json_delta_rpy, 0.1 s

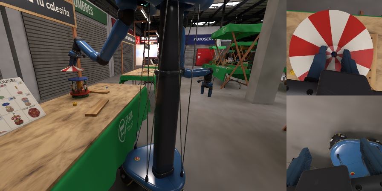R 42 -562 816, 0 0 -100, -98 18 0, 94. L 582 593 1093, 32 34 -88, 73 -69 -1, 31. Base. Camera -838 506 1168, 87 -39 -28, -41 -91 1

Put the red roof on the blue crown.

{"left": {"position": {"x": 14.1, "y": -9.7, "z": -2.3}, "rotation": {"roll": -0.5, "pitch": -0.1, "yaw": -0.2}, "grip": 0.23}}
